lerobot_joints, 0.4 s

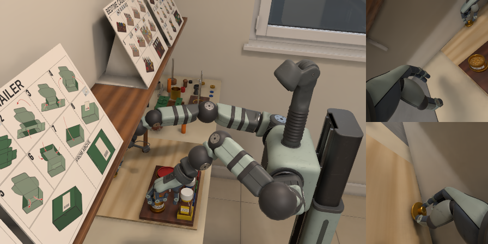R joints 102 3 66 38 31 -25 -77, 709 8 35, 14 14 -98, 69 69 20, 12, tips 12 19 105, 13 49 106, 5 37 57, -8 34 51. L joints 161 54 52 117 78 -10 -26, 452 300 180, 0 1 -100, -99 -16 0, 54, tips 13 -6 104, 20 -73 105, 5 -72 106, -8 -34 55. Torso joints 534. Base. Camera 321 1165 977, 9 -86 -51, -99 -14 6
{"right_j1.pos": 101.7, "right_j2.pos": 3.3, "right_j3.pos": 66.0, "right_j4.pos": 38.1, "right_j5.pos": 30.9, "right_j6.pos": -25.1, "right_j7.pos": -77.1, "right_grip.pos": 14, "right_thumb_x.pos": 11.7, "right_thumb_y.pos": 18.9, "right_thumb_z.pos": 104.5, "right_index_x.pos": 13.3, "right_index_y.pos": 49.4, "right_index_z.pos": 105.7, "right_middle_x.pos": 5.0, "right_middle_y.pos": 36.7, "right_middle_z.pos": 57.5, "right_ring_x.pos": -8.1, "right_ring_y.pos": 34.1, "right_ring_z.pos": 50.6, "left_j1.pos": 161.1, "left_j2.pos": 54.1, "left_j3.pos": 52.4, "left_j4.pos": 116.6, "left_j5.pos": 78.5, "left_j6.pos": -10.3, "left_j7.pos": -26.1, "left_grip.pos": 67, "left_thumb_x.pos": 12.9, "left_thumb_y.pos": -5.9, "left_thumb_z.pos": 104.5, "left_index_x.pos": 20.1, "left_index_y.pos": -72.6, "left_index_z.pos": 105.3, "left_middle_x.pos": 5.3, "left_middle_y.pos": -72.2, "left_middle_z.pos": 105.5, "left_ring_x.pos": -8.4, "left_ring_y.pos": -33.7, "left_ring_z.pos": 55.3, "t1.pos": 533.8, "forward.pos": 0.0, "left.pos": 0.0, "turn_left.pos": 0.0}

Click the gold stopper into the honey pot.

{"right_j1.pos": 105.7, "right_j2.pos": 7.2, "right_j3.pos": 70.6, "right_j4.pos": 52.3, "right_j5.pos": 35.3, "right_j6.pos": -16.5, "right_j7.pos": -73.6, "right_grip.pos": 0, "right_thumb_x.pos": 14.1, "right_thumb_y.pos": 35.5, "right_thumb_z.pos": 100.5, "right_index_x.pos": 15.9, "right_index_y.pos": 33.4, "right_index_z.pos": 99.9, "right_middle_x.pos": 5.0, "right_middle_y.pos": 36.7, "right_middle_z.pos": 54.0, "right_ring_x.pos": -8.1, "right_ring_y.pos": 34.1, "right_ring_z.pos": 49.1, "left_j1.pos": 161.3, "left_j2.pos": 54.1, "left_j3.pos": 52.4, "left_j4.pos": 116.6, "left_j5.pos": 78.6, "left_j6.pos": -10.4, "left_j7.pos": -26.1, "left_grip.pos": 67, "left_thumb_x.pos": 13.0, "left_thumb_y.pos": -6.0, "left_thumb_z.pos": 104.5, "left_index_x.pos": 20.1, "left_index_y.pos": -72.8, "left_index_z.pos": 105.3, "left_middle_x.pos": 5.2, "left_middle_y.pos": -71.6, "left_middle_z.pos": 105.5, "left_ring_x.pos": -8.4, "left_ring_y.pos": -33.9, "left_ring_z.pos": 54.8, "t1.pos": 533.5, "forward.pos": 0.1, "left.pos": -0.1, "turn_left.pos": 0.0}
